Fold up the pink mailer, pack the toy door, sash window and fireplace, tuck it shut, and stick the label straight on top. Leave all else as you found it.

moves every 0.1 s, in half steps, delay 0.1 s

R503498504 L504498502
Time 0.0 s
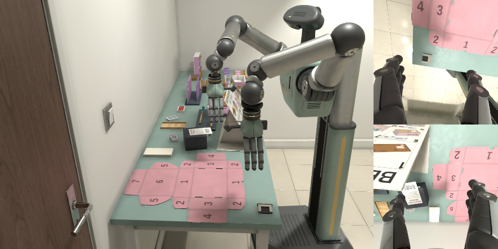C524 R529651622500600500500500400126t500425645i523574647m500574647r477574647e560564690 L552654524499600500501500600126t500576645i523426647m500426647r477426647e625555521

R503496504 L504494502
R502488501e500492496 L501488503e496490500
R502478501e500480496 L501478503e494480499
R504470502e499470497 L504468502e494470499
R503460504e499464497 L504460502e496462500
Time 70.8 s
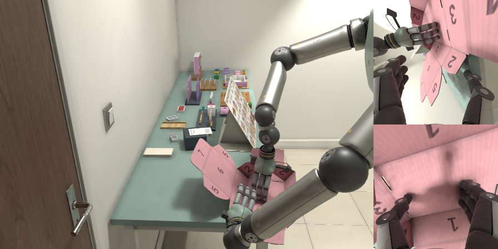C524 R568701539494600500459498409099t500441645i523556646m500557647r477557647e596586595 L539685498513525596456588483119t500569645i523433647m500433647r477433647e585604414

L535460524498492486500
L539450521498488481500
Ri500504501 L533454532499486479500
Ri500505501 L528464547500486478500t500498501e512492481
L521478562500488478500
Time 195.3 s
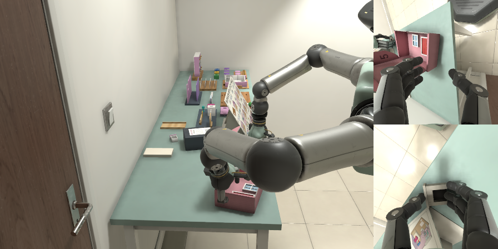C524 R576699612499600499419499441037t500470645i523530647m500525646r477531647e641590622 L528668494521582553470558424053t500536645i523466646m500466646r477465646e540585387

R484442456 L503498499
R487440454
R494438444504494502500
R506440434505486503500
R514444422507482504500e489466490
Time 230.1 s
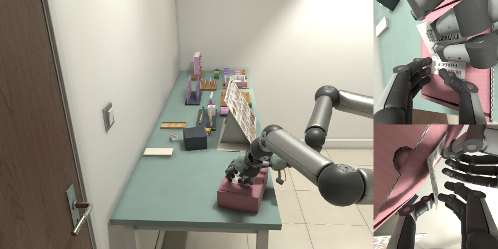C524 R556676548405519526469426440000t500495642i523527646m500512641r477527646e646630598 L542682533473579555578551465014t500515643i523484647m500483647r477483647e590622425

R504492504t500497500i500504500m500503500r500504500e501488498
Rt500489500i500507500m500509502r500507500 Lt500515505
Rt500482501m500512504 Lt500516505
R503496504t500477501i500503500m500511504r500503500 Lt500516504
Rt500480501r500499500
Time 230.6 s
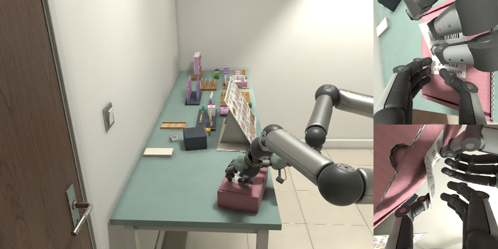C524 R556675548405519526469426440022t500482644i523533646m500521644r477533646e646629598 L542682533473579555578551465015t500516644i523484647m500483647r477483647e590622425

Rt500484500i500499500 Lt500517504
Ri500498500m500500501r500498500
Ri500497500r500497500
Rt500498500i500497500r500497500
Rt500501501i500497500r500497500
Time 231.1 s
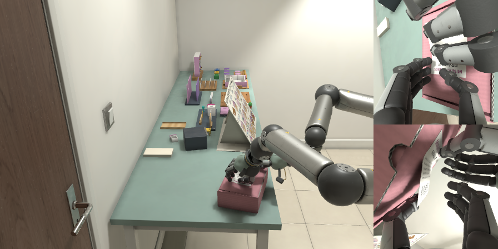C524 R556675548405519526469426440043t500464644i523531646m500525646r477530647e646628598 L542682533473579555578551465016t500517644i523484647m500483647r477483647e590622425

Rt500503501i500497500r500497500
Rt500505501i500497500r500497500
Rt500505501i500497500r500497500
Rt500505500i500497500r500497500
Rt500504500
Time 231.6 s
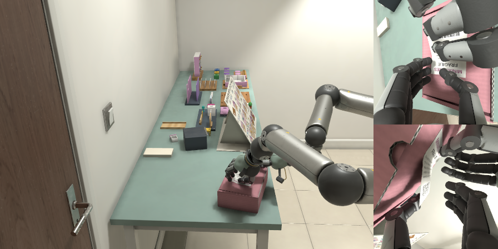C524 R556675549405519526469426440037t500470645i523527646m500525646r477526646e646629598 L542682533473579555578551465016t500517644i523484647m500483647r477483647e590622425

Rt500503500
Rt500503500 Lt500517503
R504498506t500501500i500499500m500498500r500498500
R513492529i500495500m500495500r500495500
R519488552498498499500t500499500i500492500m500491500r500492500
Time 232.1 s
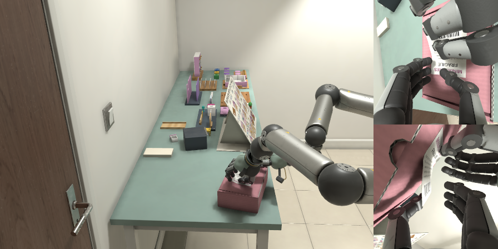C524 R557675550405519526469426440031t500474645i523524646m500523646r477523646e648627600 L542682533473579555578551465017t500518644i523484647m500483647r477483647e590622425

R523486563492496498500i500489500m500490500r500490500
R520496554485492495500i500496500m500495500r500495500 Lt500515504
R516506548478486491500i500496500m500496500r500495500
R514510543472482488500t500503500i500500499m500499500r500499500e577454552
R514508540470482489500t500501500i500501500e580498569 Lt500514504
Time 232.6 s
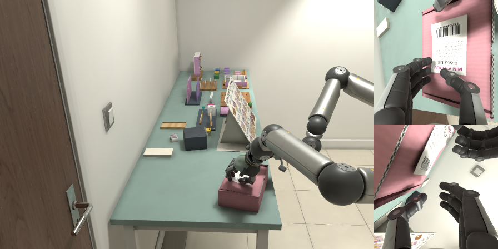C524 R561675564405526516470420448024t500473645i523516646m500514646r477515647e665609612 L542682533473579555578551465017t500518644i523484647m500483647r477483647e590622425

R513510542470480489500t500503500i500498500m500499500r500499500e581532576
R513510542470480489500t500506500i500497501e580548573
R513510542470480489500t500509500e576556562
R511512541470482489500t500502500i500499500m500499500r500499500e570560552
R508520538472482488500t500505498i500497499m500497499r500497499e555556538 Lt500513505
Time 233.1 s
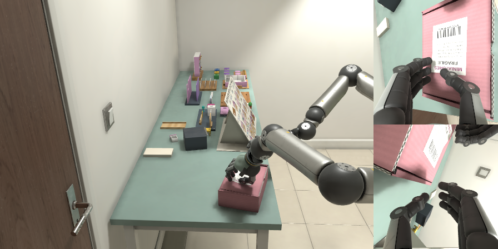C524 R565678574407536490469411466016t500480645i523514647m500513646r477514647e686621630 L542682533473579555578551465017t500518644i523484647m500483647r477483647e590622425

R500534527476480486500t500502500i500499500m500500501r500499500e528542520
R494550517478480482500t500504500m500501500r500501500e505534509
R489558508481480480500i500501500e485526499
R487556503485482481500t500501500i500499500m500499500r500499500e474522494 Lt500513504
R489540490492490489500i500501500m500501500r500500501e473514491
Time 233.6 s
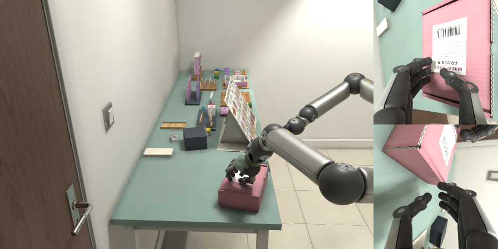C524 R563691580419546464459411479012t500483645i523513646m500513646r477513646e688629632 L542682533473579555578551465017t500517645i523484647m500483647r477483647e590622425

R492520485i500501500m500501500r500501500
R497508487t500504499i500498499m500498499r500499499 L501518498
R500500496500500500500t500507498i500496499m500496499r500496499
Rt500509497i500495499m500495499r500495499
Rt500499501i500502501m500502501r500502501
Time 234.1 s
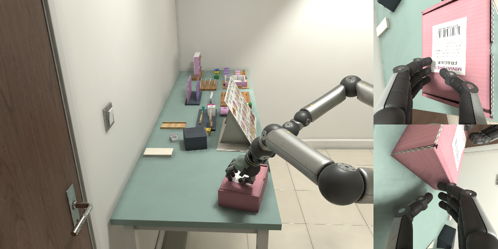C524 R563694577420547462458412480006t500487643i523511646m500511646r477511646e686630631 L542682533473579555578551465016t500517645i523484647m500483647r477483647e590622425

R500500500m500503501r500503501 Lt500513503
hold
R497502501
hold
hold
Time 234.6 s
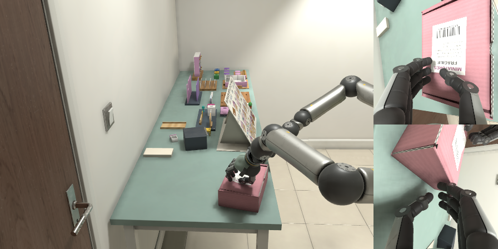C524 R562694578420547462458412480009t500486645i523512646m500513647r477513647e685630631 L542682533473579555578551465016t500517644i523484647m500483647r477483647e590622425

L501514498
L500500500
Ri500502500 L501484503498498499500
L506484510
L510494516t500507502
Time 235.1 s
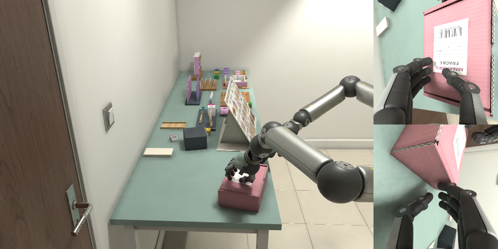C524 R562694578420547462458412480010t500485645i523513646m500513647r477513647e685630631 L542680535473580554579550465026t500527647i523484647m500483647r477483647e590621427

L508508511t500502501e497502510
R501498498 L505520507t500499500e497506505
Ri500501501 L506520514t500498500e496508513
L507518526t500499500e494506526
L510514534e494504530
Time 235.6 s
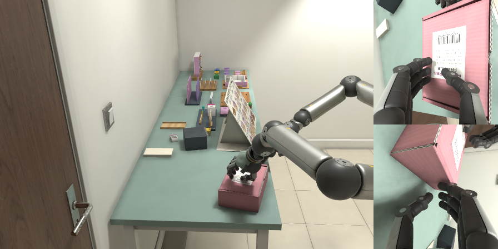C524 R562694578420547462458412480010t500485645i523513646m500513647r477513647e685630631 L544682538473580554579550465018t500519645i523484647m500483647r477483647e589621430

Ri500502501 L513510533t500503501e496504527
L514508531e496504531
L512506530e497504530
L514506531t500506502e497504530
L514506531e497504530
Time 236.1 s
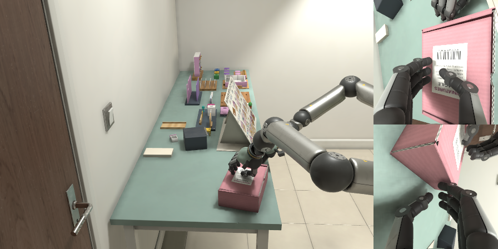C524 R562694578420547462458412480010t500485645i523513647m500513647r477513647e685630631 L547682548473580554579550465015t500516644i523484647m500483647r477483647e588620437

L514506531t500507502e497502532
L514506531
L514506531
L514506531t500508503
L514506531
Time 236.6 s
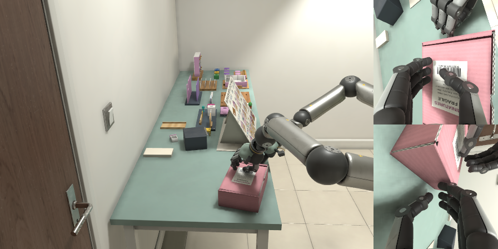C524 R562694578420547462458412480010t500485645i523513647m500513647r477513647e685630631 L550682556473580554579550465016t500516644i523484647m500483647r477483647e588620445

L513504529
L508490515t500508503
L504474504
L501462498t500505501
L500458496t500497499
